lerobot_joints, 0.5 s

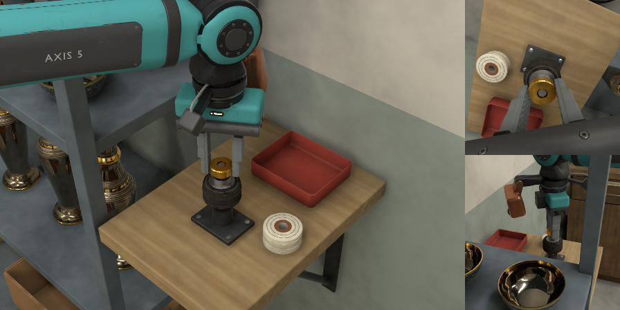R joints 17 1 97 0 82 -52, 639 -182 117, 0 0 -100, -57 82 0, 33. Camera 161 -681 708, 54 54 -64, 70 -71 -1
{"j1.pos": 17.5, "j2.pos": 0.8, "j3.pos": 97.2, "j4.pos": 0.1, "j5.pos": 81.9, "j6.pos": -52.5, "grip.pos": 30}

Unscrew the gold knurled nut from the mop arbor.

{"j1.pos": 17.6, "j2.pos": 0.7, "j3.pos": 97.3, "j4.pos": 0.2, "j5.pos": 81.9, "j6.pos": -4.3, "grip.pos": 44}
